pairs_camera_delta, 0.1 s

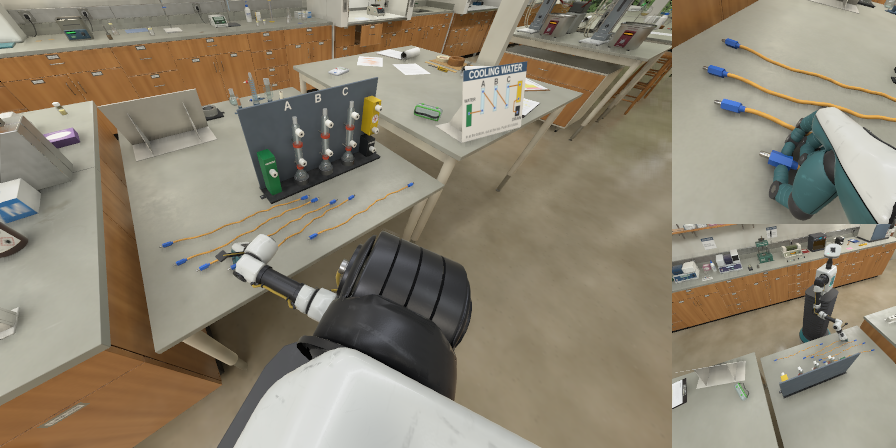R -354 153 797, -39 75 53, -52 -65 55, 4, tips 18 32 107, 19 57 108, 7 45 63, -10 43 56, -22 41 51. Base. Head -64 49. Camera 709, 2 -65 -76

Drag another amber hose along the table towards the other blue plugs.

position x=+0 y=+0 z=+0 grip=-4 thumb thumb_x=+0 thumb_y=+3 thumb_z=-2 index index_x=+0 index_y=-4 index_z=-2 middle middle_x=+0 middle_y=+0 middle_z=+0 ring ring_x=+0 ring_y=-1 ring_z=+0 little little_x=+1 little_y=-1 little_z=+1 | base forward=+0 left=+0 turn_left=+0.0
